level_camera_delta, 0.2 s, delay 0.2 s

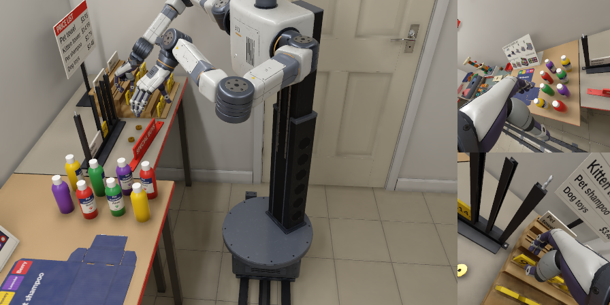R -493 936 1709, 0 100 0, -100 0 9, 29, tips 15 24 124, 24 69 125, 6 68 125, -10 41 66, -21 39 60. L -266 707 1180, 0 100 0, 86 0 52, 96, tips 15 12 123, 21 -106 124, 4 -106 125, -13 -107 122, -28 -104 102. Base. Camera 1855, -1 61 79, 100 2 0

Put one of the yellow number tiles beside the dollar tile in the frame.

R500524500500501500488t500506500i500492500m500492500l500500500 L500500500 B500500500
